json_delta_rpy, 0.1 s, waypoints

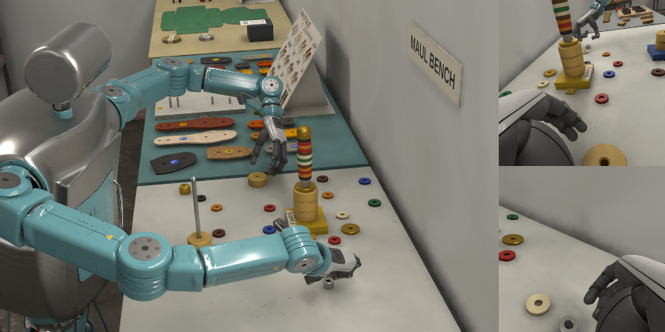R 675 -15 30, -23 44 -87, 87 49 2, 24, tips 16 20 106, 17 73 107, 6 43 74. L 431 459 51, -34 -38 -86, -75 67 0, 67, tips 15 -6 124, 22 -88 125, 4 -88 125. Base. Camera 844 -1277 902, -23 87 -43, 97 23 -5

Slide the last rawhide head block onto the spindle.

{"right": {"position": {"x": -0.5, "y": -0.3, "z": 1.2}, "thumb": {"thumb_x": -0.3, "thumb_y": -0.3, "thumb_z": -0.2}, "index": {"index_x": 0.0, "index_y": 0.8, "index_z": -0.2}, "middle": {"middle_x": -0.1, "middle_y": 0.2, "middle_z": -0.8}}, "left": {"position": {"x": -8.6, "y": -9.6, "z": -27.2}, "rotation": {"roll": 0.2, "pitch": -0.3, "yaw": 0.1}, "grip": 0.54, "thumb": {"thumb_x": 0.1, "thumb_y": -7.9, "thumb_z": 0.0}, "index": {"index_x": 0.0, "index_y": 8.3, "index_z": 0.0}, "middle": {"middle_x": 0.0, "middle_y": 8.3, "middle_z": 0.0}}, "base": {"forward": 0.5, "left": -0.1, "turn_left": 0.0}}
